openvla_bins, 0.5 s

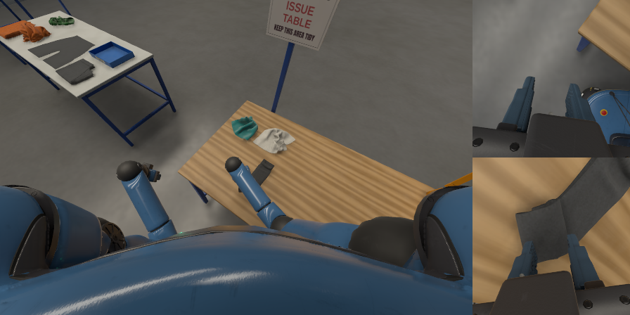R 55 124 884, 30 41 86, 92 -37 -14, 41. L -403 89 763, -15 18 97, 97 24 11, 42. Base. Head 0 60. Camera 898, 0 -50 -87

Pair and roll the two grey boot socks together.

120 132 132 130 136 131 119 128 128 128 128 128 128 114 128 128 128 128 128
